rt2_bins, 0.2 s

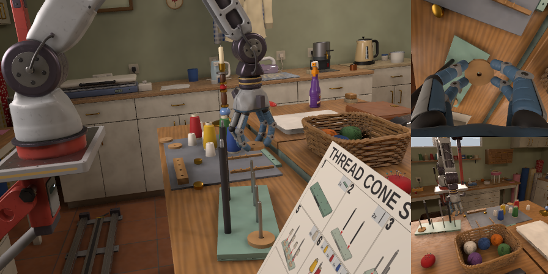R 727 23 153, 0 1 -100, 94 33 0, 39, tips 19 -27 146, 18 28 146, -18 30 146, -18 -30 146. Base. Camera 487 -947 458, 11 96 -27, 99 -14 -8

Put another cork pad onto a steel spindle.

0 130 87 130 127 127 129 207 128 128 128 128 128 128 128 128 128 128 128 128 128 128 128
